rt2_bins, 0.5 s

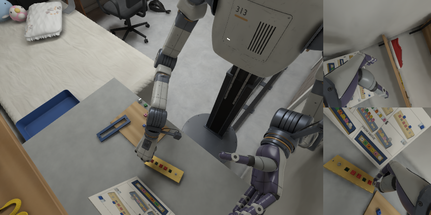R 532 -79 840, 0 1 -100, 97 24 0, 0, tips 15 40 124, 17 51 125, 7 44 69, -10 41 61, -21 40 55. L 525 191 1257, 79 -59 14, -61 -75 26, 96, tips 15 12 123, 21 -106 124, 4 -106 125, -13 -107 122, -28 -104 102. Base. Camera 652 135 1642, -37 -38 -85, -68 73 -3

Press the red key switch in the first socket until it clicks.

0 127 132 124 128 128 128 255 128 128 128 128 129 128 128 128 128 128 128 128 128 128 128 128 128 128 128 128 128 0 128 128 128 128 128 128 128 128 128 128 128 128 128 128 128 128 128 128
